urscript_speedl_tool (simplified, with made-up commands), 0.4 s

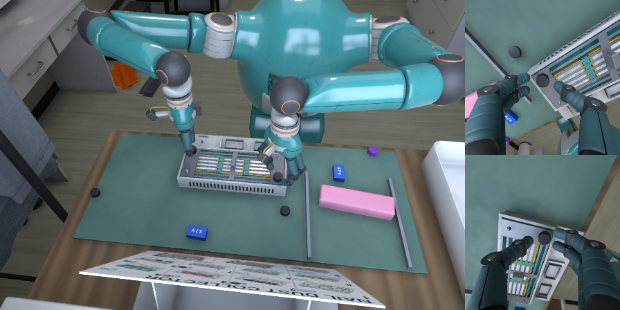R -136 635 582, 0 100 0, -18 0 98, 31, tips 0 -23 146, 12 25 147, -12 24 147. L 92 636 489, 0 100 0, -72 0 69, 37, tips 0 27 145, 12 -28 147, -12 -28 147. Base. Camera 1519, -3 76 65, 100 3 0

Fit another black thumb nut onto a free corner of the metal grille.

right: speedl(in_tool([0.038, 0.017, -0.100, 0.00, 0.00, 0.03]), a=5)
right: rq_move(193)
right: set_thumb([0.000, 0.000, 0.000])
right: set_index([0.000, -0.002, -0.001])
right: set_middle([0.000, 0.000, 0.000])
left: speedl(in_tool([0.065, -0.083, -0.029, 0.00, 0.00, -1.16]), a=5)
left: rq_move(181)
left: set_thumb([0.000, 0.000, 0.000])
left: set_index([0.000, 0.000, 0.000])
left: set_middle([0.000, 0.000, 0.000])
set_base([0.000, 0.000, 0.000])
